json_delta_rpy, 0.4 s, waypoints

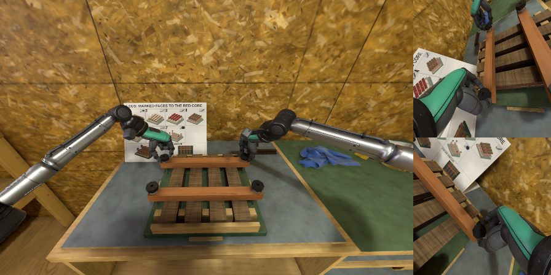R 578 -161 512, 0 1 -100, 94 34 0, 14, tips 7 27 123, 15 69 124, 6 44 67, -10 40 60, -21 40 54. L 571 172 515, 0 0 -100, -45 89 0, 16, tips 21 -25 124, 15 -68 124, 6 -43 66, -10 -40 58, -21 -40 53. Base. Head 0 26. Camera 134 0 870, 85 0 -52, 0 -100 0

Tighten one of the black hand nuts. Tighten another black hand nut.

{"right": {"position": {"x": 1.2, "y": 0.0, "z": -0.4}, "rotation": {"roll": -0.4, "pitch": -0.1, "yaw": -15.1}, "grip": 0.00, "thumb": {"thumb_x": 15.2, "thumb_y": 34.1, "thumb_z": -13.2}, "index": {"index_x": 5.0, "index_y": -27.1, "index_z": -10.0}, "middle": {"middle_x": 0.0, "middle_y": 1.0, "middle_z": -3.0}, "ring": {"ring_x": 0.0, "ring_y": 1.1, "ring_z": -2.1}, "little": {"little_x": -0.1, "little_y": 1.2, "little_z": -2.7}}, "left": {"position": {"x": 0.5, "y": -1.3, "z": 0.1}, "rotation": {"roll": 0.0, "pitch": 0.0, "yaw": -14.6}, "grip": 0.02, "thumb": {"thumb_x": -4.0, "thumb_y": -34.0, "thumb_z": -13.0}, "index": {"index_x": 5.0, "index_y": 29.0, "index_z": -11.0}, "middle": {"middle_x": 0.0, "middle_y": -1.0, "middle_z": -2.0}, "ring": {"ring_x": 0.0, "ring_y": -0.7, "ring_z": -1.5}, "little": {"little_x": 0.0, "little_y": -1.0, "little_z": -2.0}}, "base": {"forward": 0.3, "left": -0.2, "turn_left": 0.0}}
